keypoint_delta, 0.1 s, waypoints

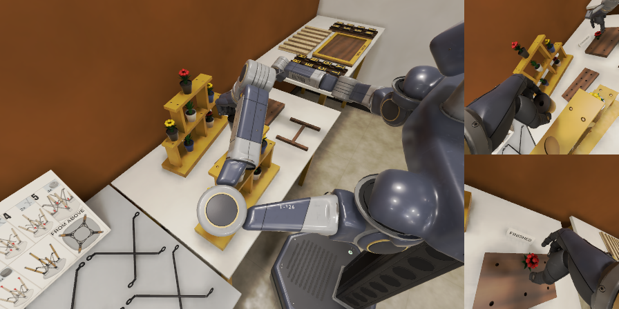R 141 730 1096, 0 100 0, -46 0 89, 45, tips 15 6 125, 15 87 126, 7 44 74, -10 40 66, -22 39 59. L 0 484 583, 0 100 0, 55 0 -83, 26, tips 14 -17 124, 15 -72 125, 6 -45 63, -10 -43 56, -22 -42 51. Base. Camera 846, -2 74 67, 100 2 0

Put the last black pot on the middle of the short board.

R500500500498500504502500496t500499500i500500500m500500500l500500500 L501486473491500512510501488t500488498i502512498m500500500r500500500l501500500 B500501500
